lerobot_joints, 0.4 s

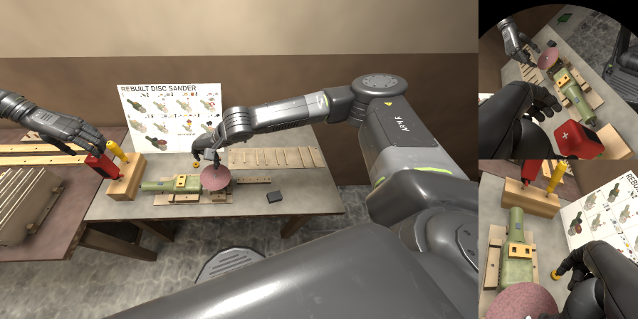R joints 86 36 -100 114 58 -47 47, 419 -14 164, -6 8 -100, 72 70 2, 37, tips 15 10 125, 15 81 126, 6 44 75, -10 40 66, -21 39 60. L joints 73 44 -52 62 105 -109 -89, 494 319 251, 0 0 -100, 35 94 0, 62, tips 15 -8 124, 21 -85 125, 4 -86 125, -12 -86 122, -28 -88 109. Torso joints 358. Base. Head -17 53. Camera 66 -21 640, 56 -18 -81, -30 -95 0
{"right_j1.pos": 85.9, "right_j2.pos": 36.4, "right_j3.pos": -100.5, "right_j4.pos": 113.9, "right_j5.pos": 58.2, "right_j6.pos": -46.7, "right_j7.pos": 47.4, "right_grip.pos": 39, "right_thumb_x.pos": 15.2, "right_thumb_y.pos": 10.0, "right_thumb_z.pos": 124.6, "right_index_x.pos": 15.1, "right_index_y.pos": 81.4, "right_index_z.pos": 125.5, "right_middle_x.pos": 5.9, "right_middle_y.pos": 43.5, "right_middle_z.pos": 74.7, "right_ring_x.pos": -9.7, "right_ring_y.pos": 40.1, "right_ring_z.pos": 66.2, "right_little_x.pos": -21.0, "right_little_y.pos": 38.7, "right_little_z.pos": 59.7, "left_j1.pos": 72.5, "left_j2.pos": 44.4, "left_j3.pos": -51.8, "left_j4.pos": 61.5, "left_j5.pos": 104.5, "left_j6.pos": -108.5, "left_j7.pos": -89.3, "left_grip.pos": 65, "left_thumb_x.pos": 15.5, "left_thumb_y.pos": -8.1, "left_thumb_z.pos": 124.4, "left_index_x.pos": 20.7, "left_index_y.pos": -85.5, "left_index_z.pos": 125.3, "left_middle_x.pos": 4.0, "left_middle_y.pos": -85.5, "left_middle_z.pos": 125.0, "left_ring_x.pos": -12.3, "left_ring_y.pos": -85.7, "left_ring_z.pos": 121.8, "left_little_x.pos": -28.0, "left_little_y.pos": -88.0, "left_little_z.pos": 109.2, "t1.pos": 357.6, "forward.pos": 0.0, "left.pos": 0.0, "turn_left.pos": 0.0, "pan.pos": -17.4, "tilt.pos": 53.5}

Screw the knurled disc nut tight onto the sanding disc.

{"right_j1.pos": 86.5, "right_j2.pos": 28.3, "right_j3.pos": -102.5, "right_j4.pos": 101.6, "right_j5.pos": 59.9, "right_j6.pos": -44.5, "right_j7.pos": 43.0, "right_grip.pos": 30, "right_thumb_x.pos": 15.2, "right_thumb_y.pos": 15.9, "right_thumb_z.pos": 124.6, "right_index_x.pos": 15.1, "right_index_y.pos": 75.7, "right_index_z.pos": 125.5, "right_middle_x.pos": 5.9, "right_middle_y.pos": 43.5, "right_middle_z.pos": 74.6, "right_ring_x.pos": -9.7, "right_ring_y.pos": 40.1, "right_ring_z.pos": 65.9, "right_little_x.pos": -20.7, "right_little_y.pos": 38.7, "right_little_z.pos": 59.5, "left_j1.pos": 72.7, "left_j2.pos": 44.5, "left_j3.pos": -51.7, "left_j4.pos": 61.7, "left_j5.pos": 104.6, "left_j6.pos": -108.7, "left_j7.pos": -89.1, "left_grip.pos": 65, "left_thumb_x.pos": 15.5, "left_thumb_y.pos": -8.2, "left_thumb_z.pos": 124.4, "left_index_x.pos": 20.9, "left_index_y.pos": -86.1, "left_index_z.pos": 125.0, "left_middle_x.pos": 4.1, "left_middle_y.pos": -86.0, "left_middle_z.pos": 124.8, "left_ring_x.pos": -12.3, "left_ring_y.pos": -85.9, "left_ring_z.pos": 121.8, "left_little_x.pos": -27.7, "left_little_y.pos": -87.3, "left_little_z.pos": 109.0, "t1.pos": 355.8, "forward.pos": 0.0, "left.pos": 0.1, "turn_left.pos": 0.0, "pan.pos": -17.3, "tilt.pos": 53.4}
